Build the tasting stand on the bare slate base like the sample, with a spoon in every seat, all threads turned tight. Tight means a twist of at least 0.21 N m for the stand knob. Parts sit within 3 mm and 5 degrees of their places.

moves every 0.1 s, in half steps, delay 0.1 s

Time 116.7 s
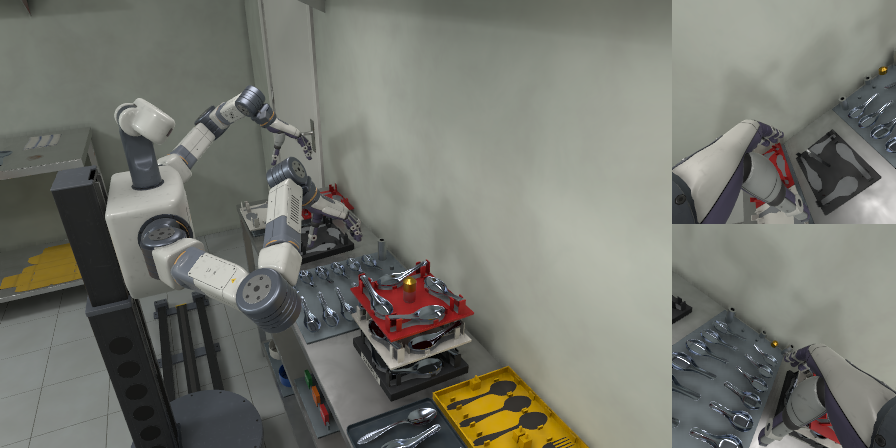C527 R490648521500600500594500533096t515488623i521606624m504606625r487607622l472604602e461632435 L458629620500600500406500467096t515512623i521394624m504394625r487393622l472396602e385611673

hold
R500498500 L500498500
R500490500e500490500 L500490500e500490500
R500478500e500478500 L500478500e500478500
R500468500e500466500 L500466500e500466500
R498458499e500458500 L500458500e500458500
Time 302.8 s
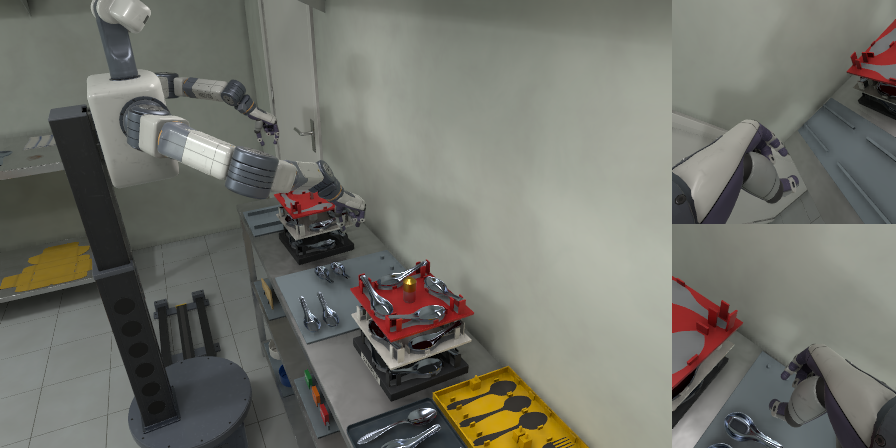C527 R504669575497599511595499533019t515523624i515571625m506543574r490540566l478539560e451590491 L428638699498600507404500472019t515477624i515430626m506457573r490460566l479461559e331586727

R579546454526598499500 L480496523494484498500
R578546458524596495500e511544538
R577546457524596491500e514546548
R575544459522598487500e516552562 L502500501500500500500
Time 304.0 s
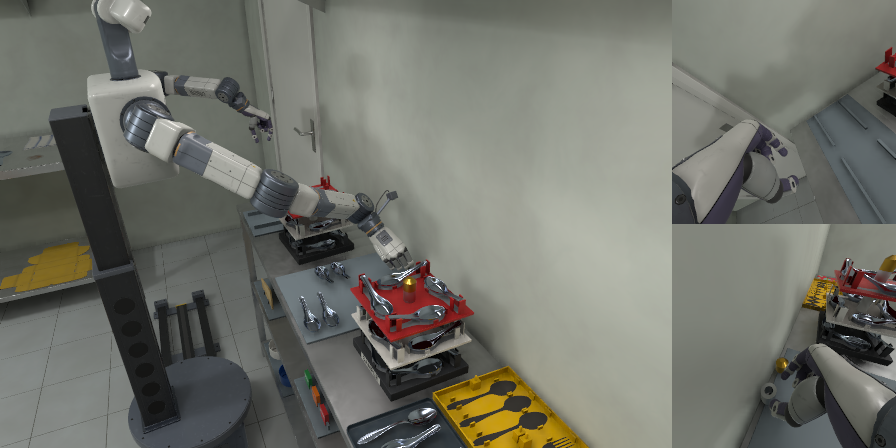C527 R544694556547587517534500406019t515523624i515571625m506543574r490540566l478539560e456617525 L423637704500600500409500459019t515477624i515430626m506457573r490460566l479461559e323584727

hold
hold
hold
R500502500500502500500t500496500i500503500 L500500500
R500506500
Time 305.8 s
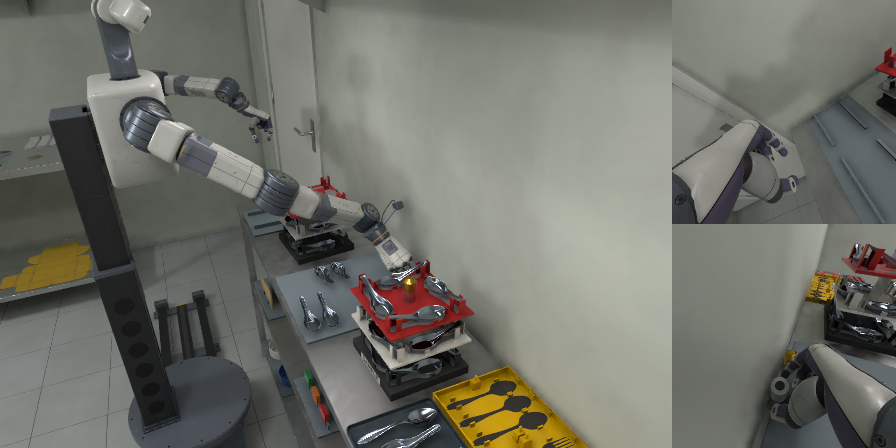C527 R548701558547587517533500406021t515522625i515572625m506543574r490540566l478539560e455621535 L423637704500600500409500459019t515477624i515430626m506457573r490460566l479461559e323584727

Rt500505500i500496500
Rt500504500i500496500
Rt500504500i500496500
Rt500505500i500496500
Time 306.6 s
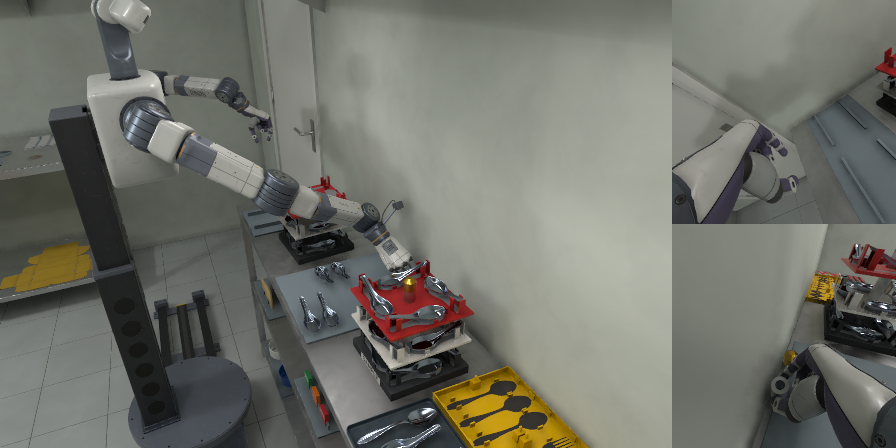C527 R548701558547587517533500406011t515529625i515567625m506543573r490540565l479539559e455620535 L423637704500600500409500459019t515477624i515430626m506457573r490460566l479461559e323584727

Rt500508498i501493498m500500497r500500497
Rm500500497r500500497l501500497
Rm500500497
Rm500500497r500500497
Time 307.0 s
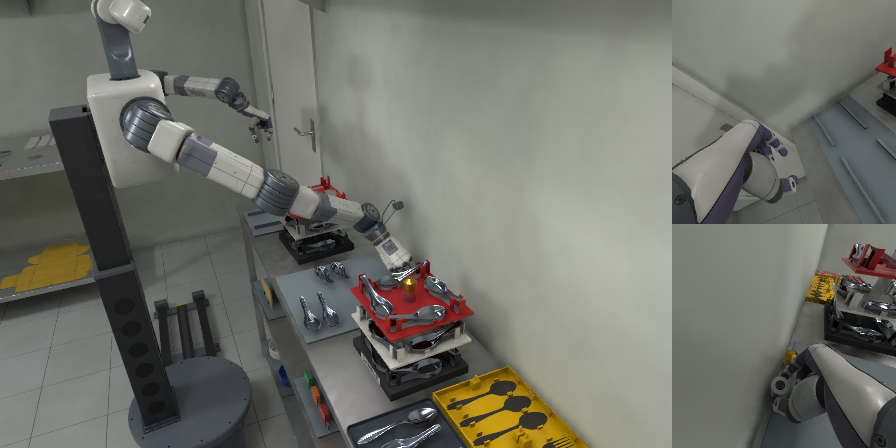C527 R548701558547587517533500406011t515529624i515566625m506543569r491540561l479539555e455621535 L423637704500600500409500459019t515477624i515430626m506457573r490460566l479461559e323584727

R500496500m500500497l500501498
R500482500
R498462503m500500497r499501499
R483440510500494500500
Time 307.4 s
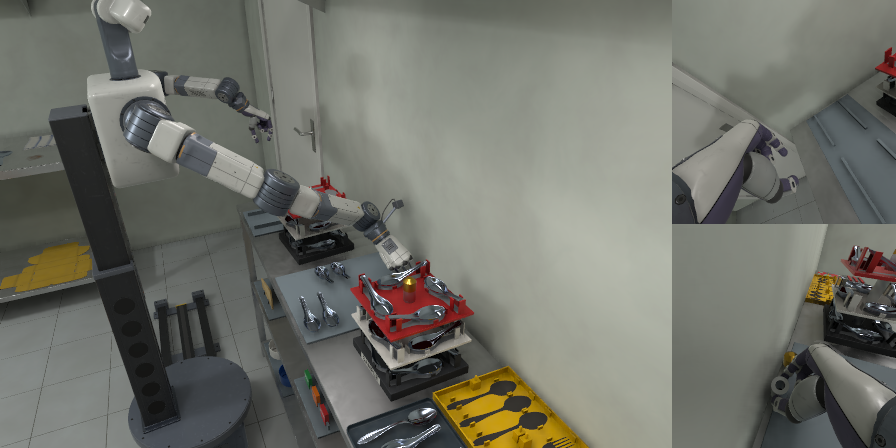C527 R548698558547587517533500406011t515529624i515566625m506544566r490540559l479540553e456619532 L423637704500600500409500459019t515477624i515430626m506457573r490460566l479461559e323584727

R464424521500484500500t501507498m500501498r499501499l500501499e508458416
R438414533500474500500e503452402
R417410545500466500500e496450402
R402410554500460500500r500502499
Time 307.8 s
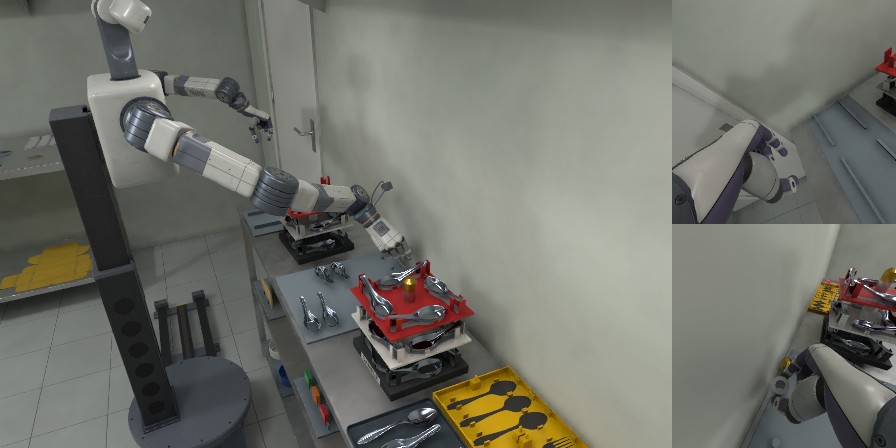C527 R539685563545587522544500410011t515529624i515566625m506544564r490541558l478541553e457613520 L423637704500600500409500459019t515477624i515430626m506457573r490460566l479461559e323584727

R399412562499460502500
R396418570499460502500
R397426575500462500500e497472470
R395434581502462501500e502476487
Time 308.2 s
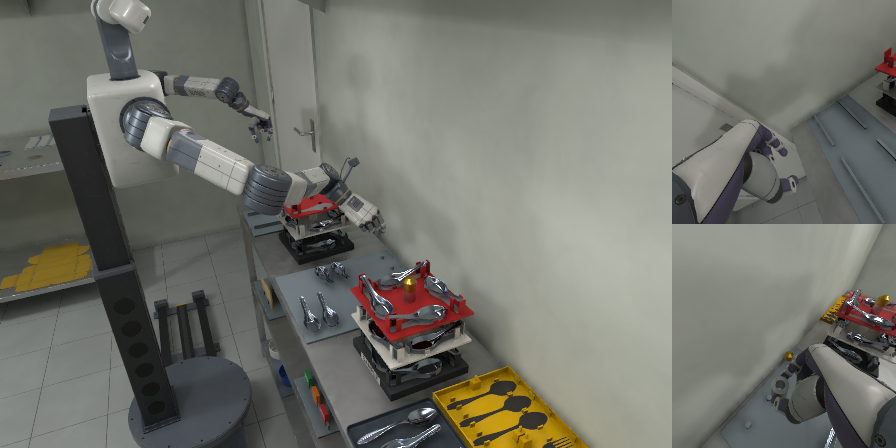C527 R520668575538587532565499424011t515529624i515566625m506544564r490543557l479541552e455606506 L423637704500600500409500459019t515477624i515430626m506457573r490460566l479461559e323584727

R394438586502464501500e506484502
R394444588499466502500e511492516
R394446593500466500500e515498531
R396448592500466500500e519498539
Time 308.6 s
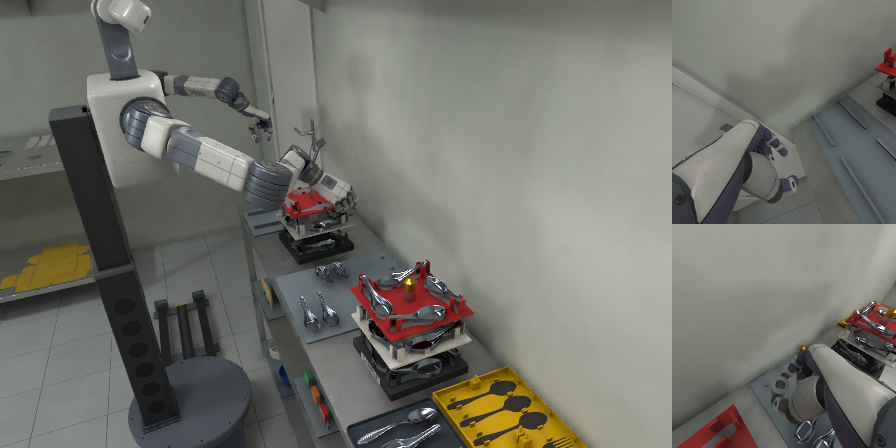C527 R496655594529587541583499443011t515529624i515566625m506544564r490543557l479541552e456602507 L423637704500600500409500459019t515477624i515430626m506457573r490460566l479461559e323584727

R401448593502464501500e520496550
R408450594500462503500e521496556
R418454591499460502500e521494556
R436466579500462500500e515494546
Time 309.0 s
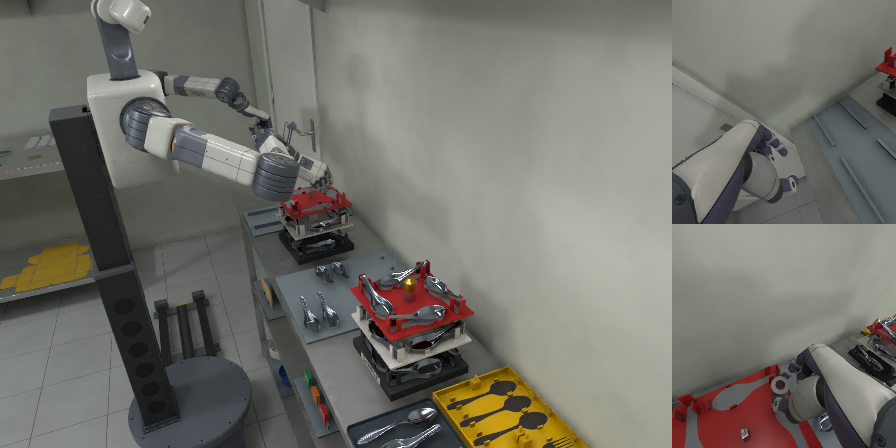C527 R478645612517587546594500465011t515529624i515566625m506544564r490543557l479541552e460602517 L423637704500600500409500459019t515477624i515430626m506457573r490460566l479461559e323584727

R455484564500468500500e511496536
R476506539502478501500
R490522517
R496520505
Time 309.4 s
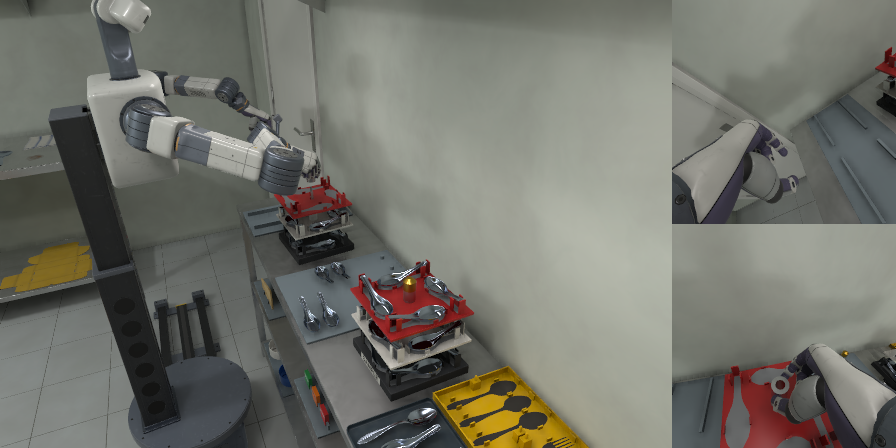C527 R471645621510587549598500481011t515529624i515566625m506544564r490543557l479541552e462602522 L423637704500600500409500459019t515477624i515430626m506457573r490460566l479461559e323584727

R499510502500498500500
hold
hold
hold
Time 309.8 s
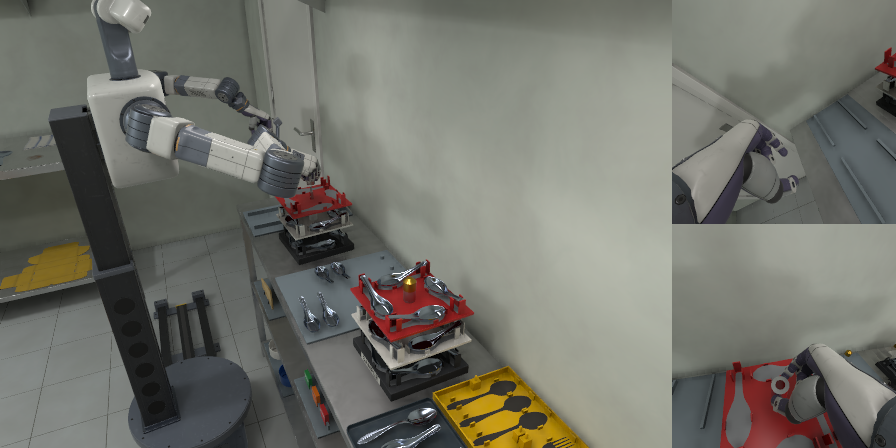C527 R471646621509587549598500482011t515529624i515566625m506544564r490543557l479541552e461603522 L423637704500600500409500459019t515477624i515430626m506457573r490460566l479461559e323584727

hold
R501500498
R500502497
R498506496503502500500
R497510498
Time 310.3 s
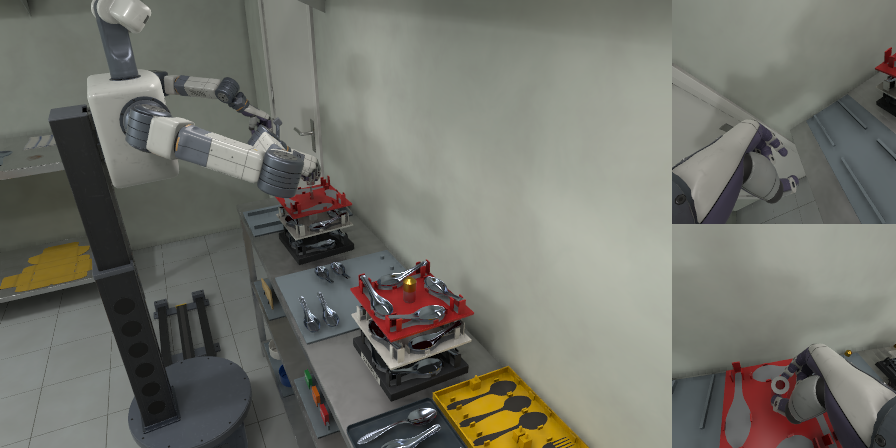C527 R471646621509587549598500482011t515529624i515566625m506544564r490543557l479541552e461603521 L423637704500600500409500459019t515477624i515430626m506457573r490460566l479461559e323584727

R498512499500500500500
R498514499
R500514500
R500512500
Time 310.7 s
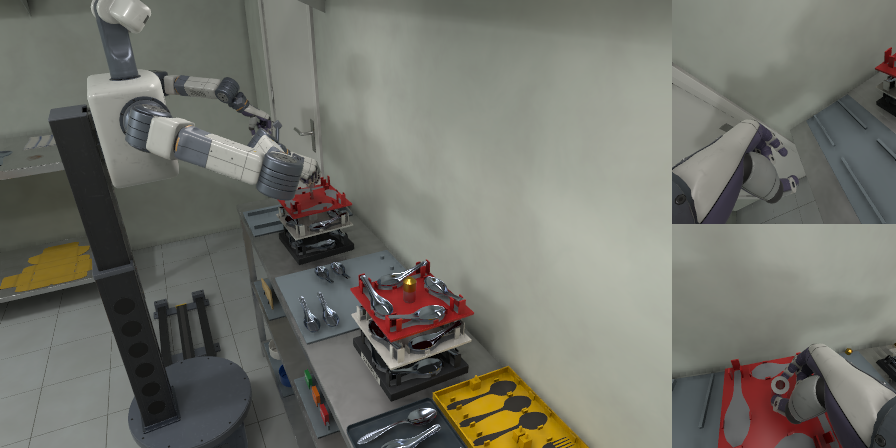C527 R471649620509587549598500481011t515529624i515566625m506544564r490543557l479541552e461604521 L423637704500600500409500459019t515477624i515430626m506457573r490460566l479461559e323584727

R500512500
R500512500
R500514500
R500512500
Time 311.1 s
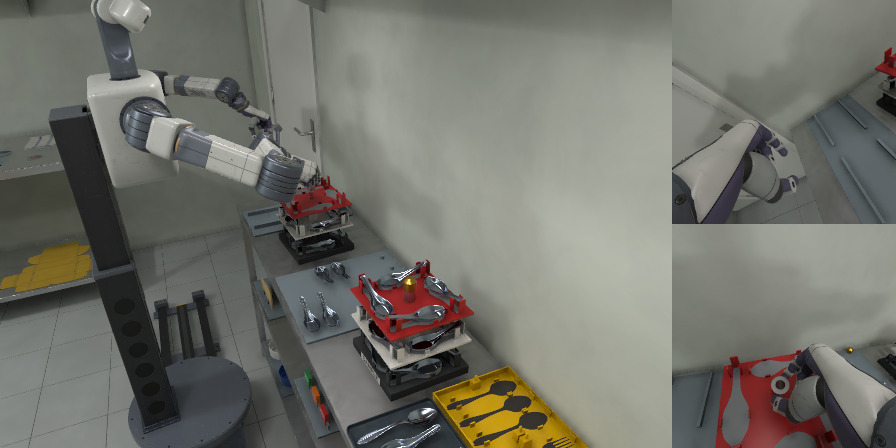C527 R471651620509587549598500481011t515529624i515566625m506544564r490543557l479541552e460605521 L423637704500600500409500459019t515477624i515430626m506457573r490460566l479461559e323584727

R500512500
R500512500
R500510500
hold
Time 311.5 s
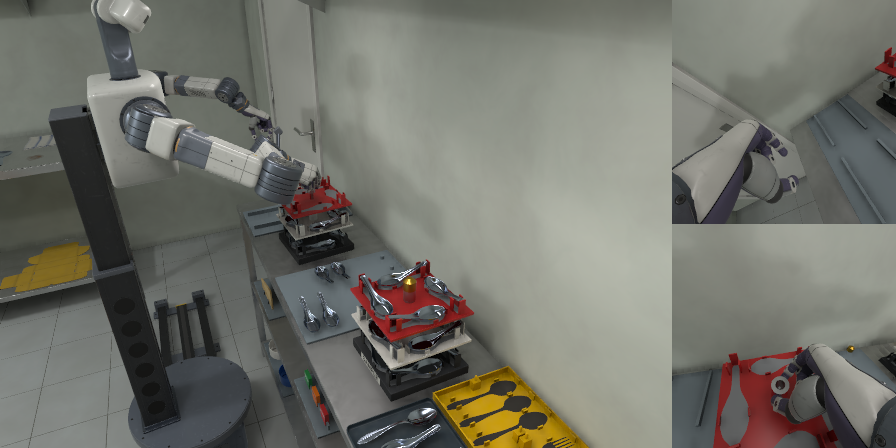C527 R471654620509587549598500481011t515529624i515566625m506544564r490543557l479541552e460607521 L423637704500600500409500459019t515477624i515430626m506457573r490460566l479461559e323584727

hold
hold
R500510500e500500503
R500522500e499504502
R500526500e497508500
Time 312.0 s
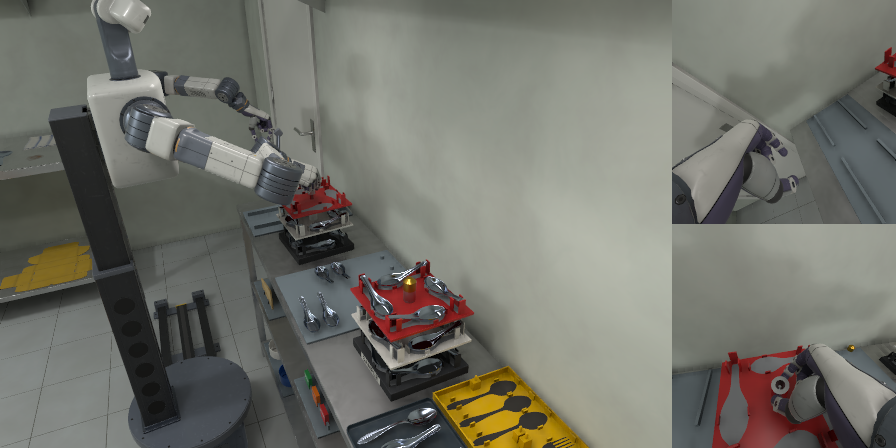C527 R471655620509587549598500481011t515529624i515566625m506544564r490543557l479541552e460607521 L423637704500600500409500459019t515477624i515430626m506457573r490460566l479461559e323584727

R500524500e496510502
R500514500
hold
hold
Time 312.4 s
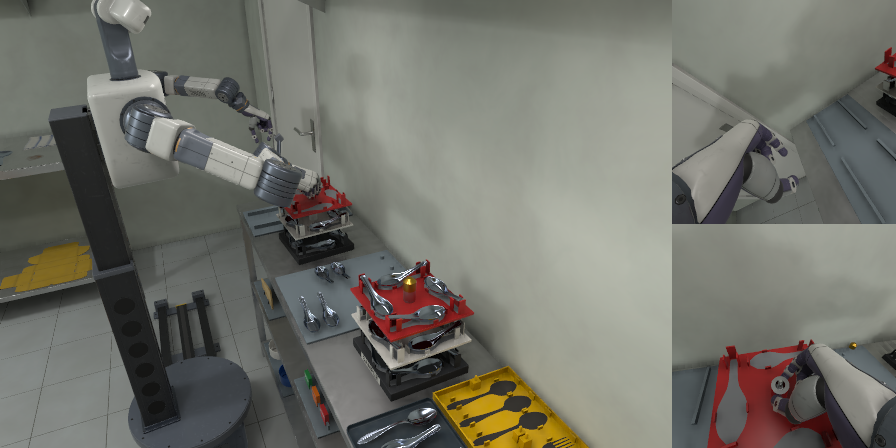C527 R471659621509587549598500481011t515529624i515566625m506544564r490543557l479541552e459608521 L423637704500600500409500459019t515477624i515430626m506457573r490460566l479461559e323584727

Rt500505499i500495499
Rt500502500i500498500
Rt500499500i500501500
Rt500497500i500503500
Rt500495500i500505500
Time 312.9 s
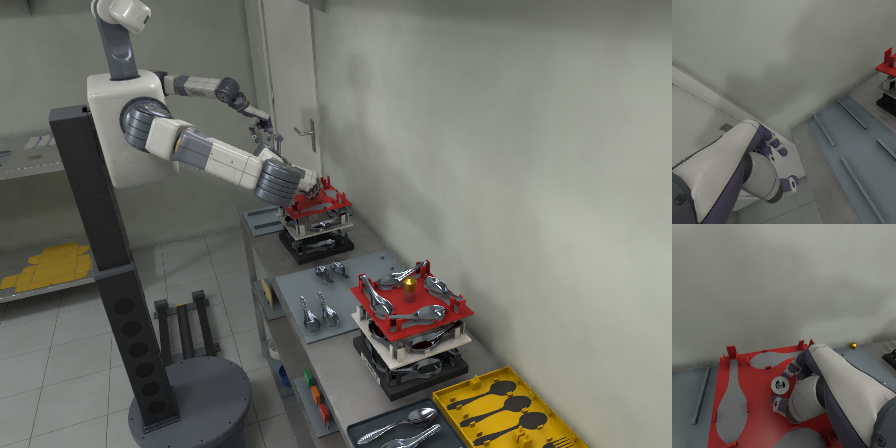C527 R471659621509587549598500481012t515529624i515567625m506544564r490543557l479541552e459608521 L423637704500600500409500459019t515477624i515430626m506457573r490460566l479461559e323584727

Rt500491500i500508500m500499505r500500502l500498502
Rt500493500i500504500m500500506r500497504l501498503
Ri500502500m500500506r500497504l500499505
Rm500500505r500498504l500500504
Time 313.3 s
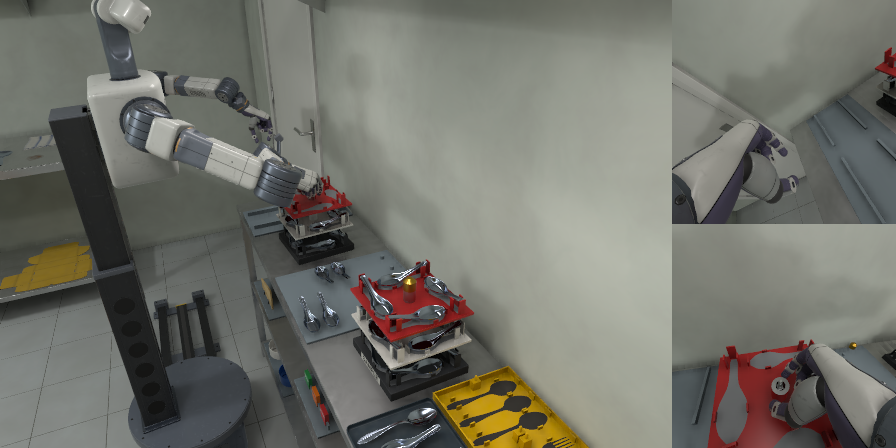C527 R471659621509587549598500481024t515520624i515574625m506544569r490541560l479539555e459608521 L423637704500600500409500459019t515477624i515430626m506457573r490460566l479461559e323584727

Rm500499504r500499503l500500503
R500498497m500500503r500500502
R497486490r500500502l500500502
R498470483
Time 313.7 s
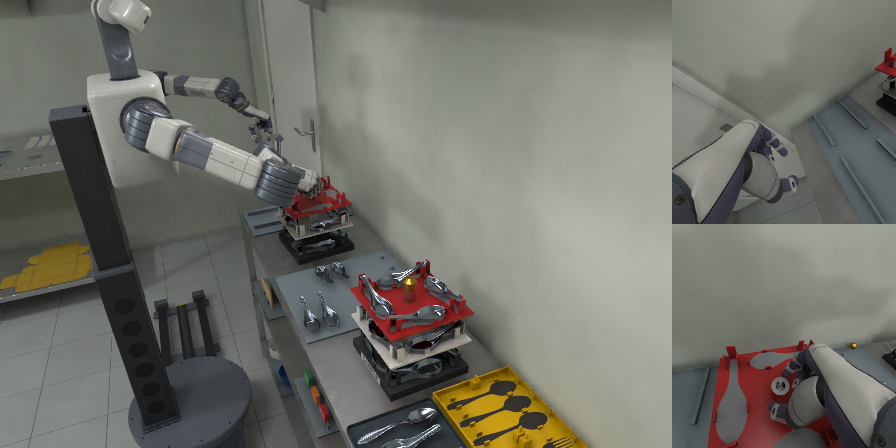C527 R471659620509587549598500481024t515519624i515574625m506543573r490539564l478539558e459608521 L423637704500600500409500459019t515477624i515430626m506457573r490460566l479461559e323584727

R500456470r500500502
R508454459r500501501l501500500
R527470447e492466444
R547492440500502500500e486468432
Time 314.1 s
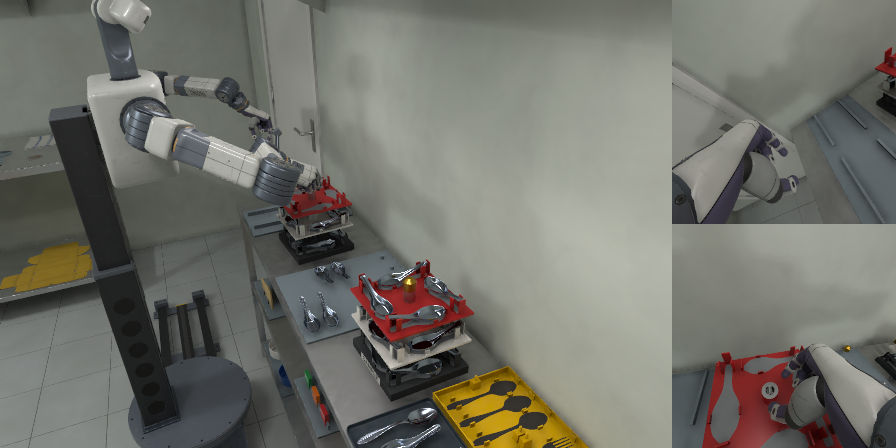C527 R471652615509587549598500481025t515519624i515574625m506544574r490540566l478539560e459605515 L423637704500600500409500459019t515477624i515430626m506457573r490460566l479461559e323584727

R572518426500504500500e476472425
R592532414500506500500e468476419
R602544404500512500500e465482427
R602552399500518500500e467490441
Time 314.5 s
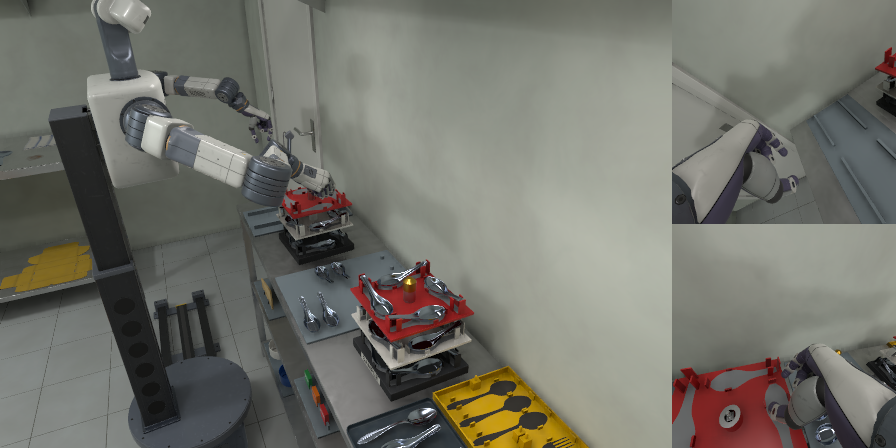C527 R484653602511587549598500479025t515519624i515574625m506544574r490540566l479539559e455599501 L423637704500600500409500459019t515477624i515430626m506457573r490460566l479461559e323584727

R599558397500524500500e472496457
R599562397500530500500e480502470
R595564399500534500500e486506482
R596566397500536500500
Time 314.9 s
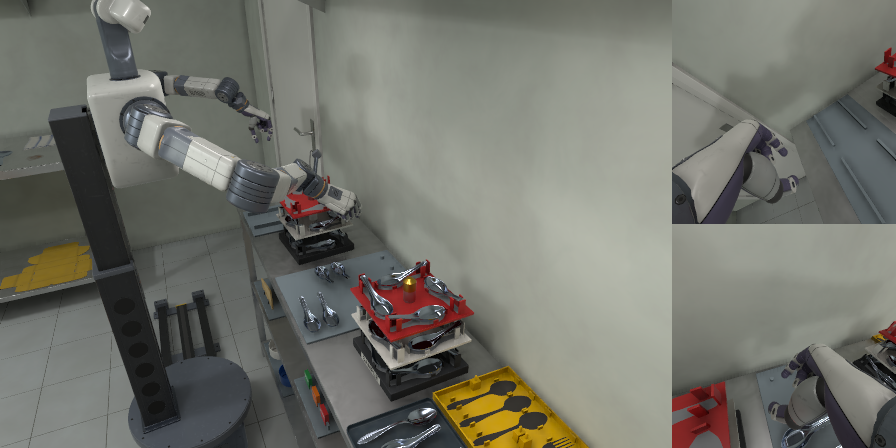C527 R506665580518587547593500462025t515519624i515574625m506544574r490540566l479539559e449598491 L423637704500600500409500459019t515477624i515430626m506457573r490460566l479461559e323584727

R595564399500536500500
R595564399500538500500
R597562400498540499500e508522523
R597560403498542499500e515526536
